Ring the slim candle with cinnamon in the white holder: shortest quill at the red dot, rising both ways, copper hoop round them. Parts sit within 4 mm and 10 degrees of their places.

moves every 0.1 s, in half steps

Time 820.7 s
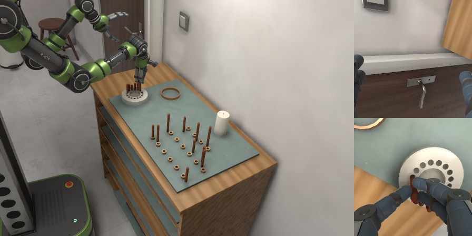C539 R469714587495600496467495406003t500490646i512508646m488511647e410664507 L438666638577538552469593479126t500575645i512426647m488426647e344681575

hold
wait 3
R500498496
hold
hold
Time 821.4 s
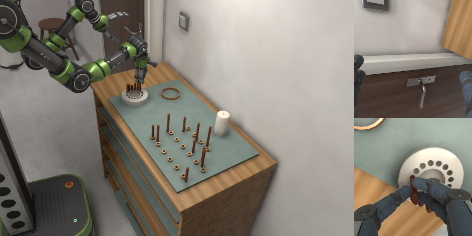C539 R469715587495600496467495406003t500490646i512508646m488511647e410664507 L438666638577538552469593479126t500575645i512426647m488426647e344681575

R500504496
R500510496t500501500
Rm500499500
Rt500499500i500501500m500501500
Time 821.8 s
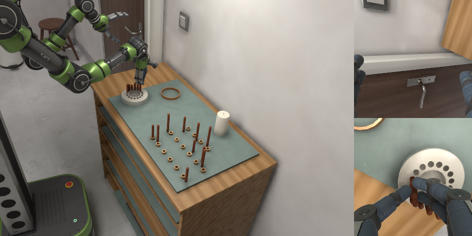C539 R469716587495600496467495406004t500489646i512508646m488512648e410664507 L438666638577538552469593479126t500575645i512426647m488426647e344681575

Rt500498500i500503500m500502500
Rt500496500i500504500m500504500
Rt500495500i500505500m500505500
Ri500505500m500503499
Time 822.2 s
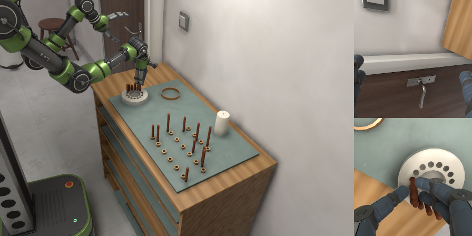C539 R469716587495600496467495406012t500485646i512512646m488516648e410664507 L438666638577538552469593479126t500575645i512426647m488426647e344681575

Rm500501499
Rm500499499
R501492492m500499500
R508482482
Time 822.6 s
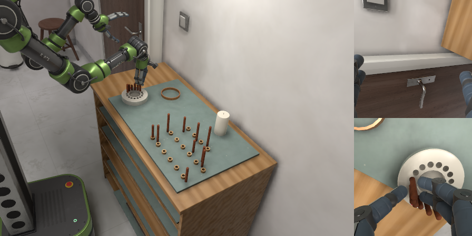C539 R470716587495600496467495406015t500484646i512515646m488516647e410664507 L438666638577538552469593479126t500575645i512426647m488426647e344681575

R522462457
R539444434
R552440411501500498500
R561446395
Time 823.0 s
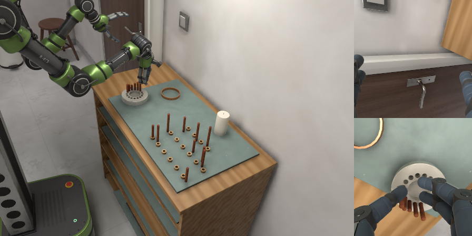C539 R476708577496600497467495406015t500484646i512515646m488515647e411666503 L438666638577538552469593479126t500575645i512426647m488426647e344681575

R568464383501500498500
R572478379
R573490377501500498500
R571496376501500498500
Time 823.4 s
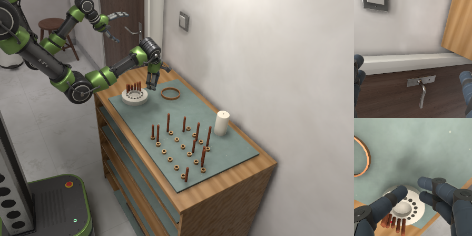C539 R486704560497600497467496406015t500484646i512515646m488515647e415667495 L438666638577538552469593479126t500575645i512426647m488426647e344681575

R574498375
R574498375502500496500
R574498375
R571498376
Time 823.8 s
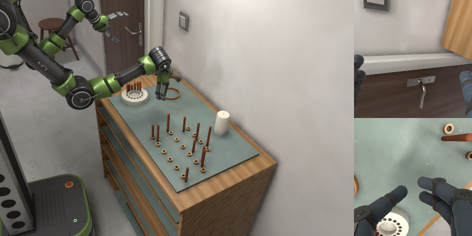C539 R500704538498600498467498406015t500484646i512515646m488515647e418668487 L438666638577538552469593479126t500575645i512426647m488426647e344681575

R574498375501500498500
R573498377501500498500
R573498377502500496500
R573500377
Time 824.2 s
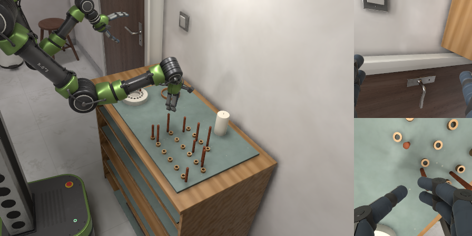C539 R512704519499600499467499406015t500484646i512515646m488515647e424666480 L438666638577538552469593479126t500575645i512426647m488426647e344681575

R573502377
R571508376501500498500
R570522380
R567538387
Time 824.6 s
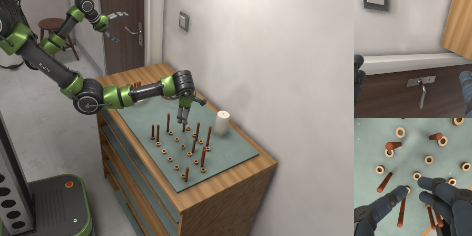C539 R524707499500600500467500406015t500484646i512515646m488515647e432662473 L438666638577538552469593479126t500575645i512426647m488426647e344681575

R560552397
R552554411
R535542437
R520524463
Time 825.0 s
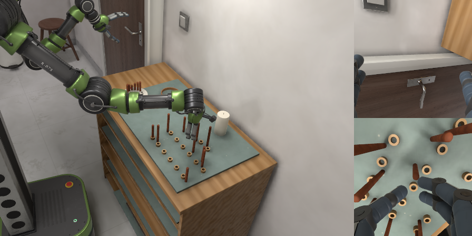C539 R532715486500600500467500406015t500484646i512515646m488515647e440655467 L439666638577538552469593479126t500575645i512426647m488426647e344681575

R507510483
hold
R499498497
hold
hold
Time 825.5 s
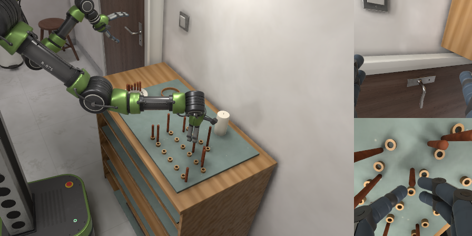C539 R533716485500600500467500406015t500484646i512515646m488515647e441654466 L438666638577538552469593479126t500575645i512426647m488426647e344681575

hold
hold
R495498502
hold
hold
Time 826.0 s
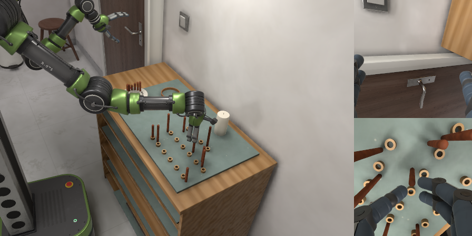C539 R533716485500600500467500406015t500484646i512515646m488515647e441655466 L438666638577538552469593479126t500575645i512426647m488426647e344681575

hold
R497498501
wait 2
R497510501
R497520501t500501500m500499500
R497524501t500503499i500499500m500498499
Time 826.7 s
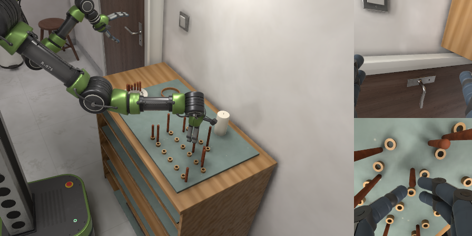C539 R533717485500600500467500406014t500484646i512515646m488515647e441654466 L438666638577538552469593479126t500575645i512426647m488426647e344681575

R497520501t500502500m500498500
R497512501t500503499m500498499
hold
Rt500499500m500499500
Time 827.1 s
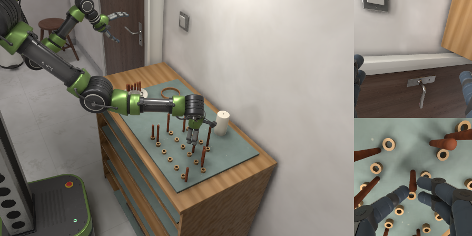C539 R533720485500600500467500406010t500487645i512514646m488513646e441654466 L439666638577538552469593479126t500575645i512426647m488426647e344681575

Rt500503500i500497500m500497500
Rt500504501i500496501m500497501
Rt500504500i500496500m500496500
Rt500505500i500495500m500496500
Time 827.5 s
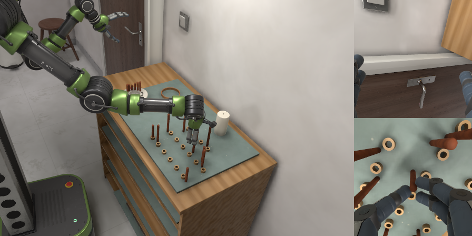C539 R533720485500600500467500406005t500489646i512512647m488510646e441654466 L438666638577538552469593479126t500575645i512426647m488426647e344681575

Rt500499500i500500499m500495500
Rm500495500
Rt500503499i500497499m500500499
hold
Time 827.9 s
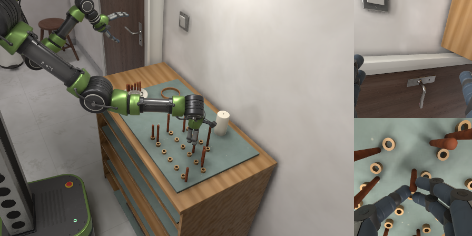C539 R533720485500600500467500406003t500489646i512512647m488506646e441654466 L438666638577538552469593479126t500575645i512426647m488426647e344681575

Rt500505499m500502500
R491492505500498500500t500503499i500496499
R483482515500496500500
R466460536500490500500
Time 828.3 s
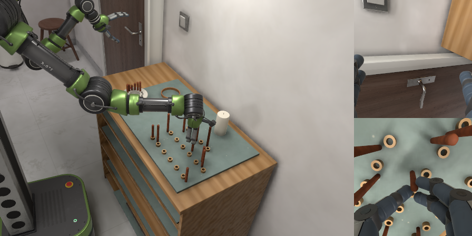C539 R532719486500600500468500405002t500491646i512512647m488508646e440655467 L439666638577538552469593479126t500575645i512426647m488426647e344681575

R448438556500484500500
R432420574500480500500
R425410581498478499500
R421406584498476499500
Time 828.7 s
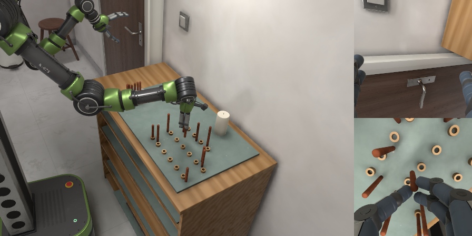C539 R522707498501600499479500402002t500491646i512512647m488508646e433661471 L438666638577538552469593479126t500575645i512426647m488426647e344681575

R419406585498476499500
R418410587497476501500
R415418590497476501500
R410436597497474501500
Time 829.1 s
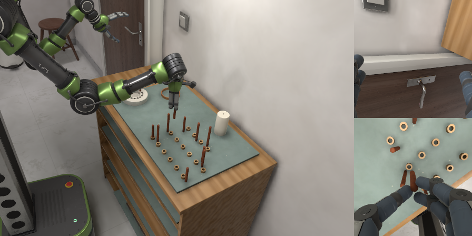C539 R509693512501600498492498400002t500491646i512512647m488508646e428665476 L438666638577538552469593479126t500575645i512426647m488426647e344681575

R406456601500472500500
R401474606500470500500
R401488608500470500500
R400494610498470499500
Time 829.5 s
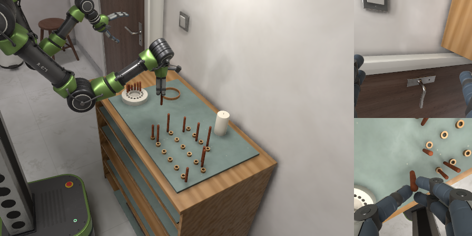C539 R494688529502600498508497400002t500491646i512512647m488508646e422667482 L438666638577538552469593479126t500575645i512426647m488426647e344681575

R400498610498470499500
R398500609498470499500
R398506609498470499500
R401522606500470500500
